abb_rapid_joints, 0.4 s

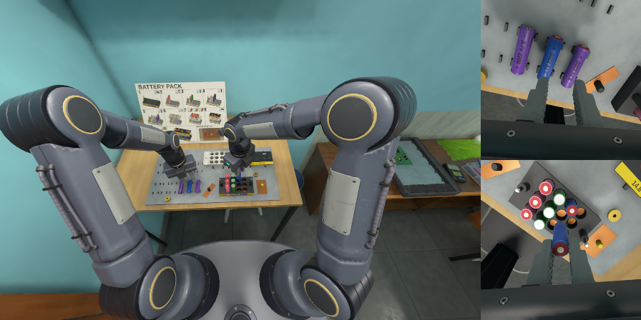R joints -32 39 -2 101 -20 52 -1, 419 -8 157, 0 1 -100, 71 -70 -1, 17. L joints -6 37 -13 107 -8 41 19, 425 202 77, -10 -13 -99, 28 -95 10, 28. Torso joints 538. Base. Camera 46 -1 742, 58 -2 -81, -3 -100 0
T_ROB_R: MoveAbsJ [-31.9,39.5,-1.8,100.7,-20.1,51.8,-0.9], vmax, fine, tool0;
T_ROB_R: g_MoveTo 16.5;
T_ROB_L: MoveAbsJ [-6.0,37.3,-12.6,107.2,-7.9,41.1,19.0], vmax, fine, tool0;
T_ROB_L: g_MoveTo 27.6;
Set_torso [537.8];
Set_base [0.0,0.0,0.0];

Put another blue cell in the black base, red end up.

T_ROB_R: MoveAbsJ [-32.1,39.5,-1.9,100.7,-20.3,52.0,-0.9], vmax, fine, tool0;
T_ROB_R: g_MoveTo 0.0;
T_ROB_L: MoveAbsJ [-10.6,38.5,-16.2,112.0,-19.2,31.2,15.4], vmax, fine, tool0;
Set_base [-0.1,-0.1,0.0];
